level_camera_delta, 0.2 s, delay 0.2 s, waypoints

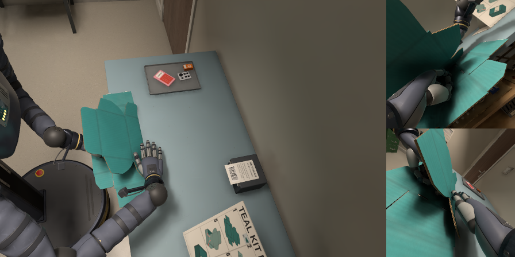R -41 1025 387, -6 97 23, -15 -24 96, 28, tips 54 105 73, 27 143 96, 4 153 102, -17 145 98, -39 121 88. L -182 1029 438, 40 91 2, -91 40 -9, 0, tips 33 -79 93, 29 -110 121, 6 -40 64, -10 -38 59, -22 -38 55. Camera 1873, 12 86 49, 99 -14 0

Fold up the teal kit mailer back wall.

R498510496499498497507t508493506i500500501m500500501r500500500l499502497 L496512501502500504500t501508508i498516505m500500500r500500500l500500500
